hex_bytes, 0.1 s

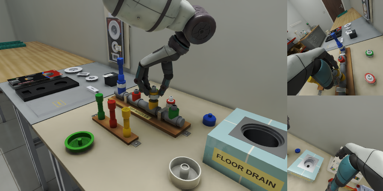R 310 23 226, 0 100 0, 77 0 64, 119, tips 21 -14 152, 30 130 154, 6 130 155. L 38 267 598, -1 100 1, 95 1 -31, 26, tips 21 -34 153, 34 -80 154, 9 -81 154. Base. Camera 379, 0 43 90, 100 0 0

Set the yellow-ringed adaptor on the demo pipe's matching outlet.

8008008008008008000008008008008008008008008008007FF7FD82180280486FE7F800800800800800800800800800800800800
